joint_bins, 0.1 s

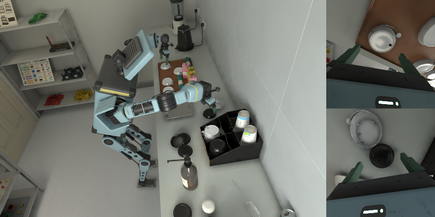R joints 131 10 -124 65 -63 60 16, 640 -73 67, 18 10 -98, 50 -86 0, 107. L joints 122 96 -96 97 95 -103 26, 321 593 73, -19 -9 -98, 41 -91 0, 110. Torso joints 435. Base. Camera 479 -1173 1165, -10 72 -69, 99 0 -15

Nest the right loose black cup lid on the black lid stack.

127 128 128 128 127 127 128 241 128 128 128 128 128 128 128 255 128 128 128 128
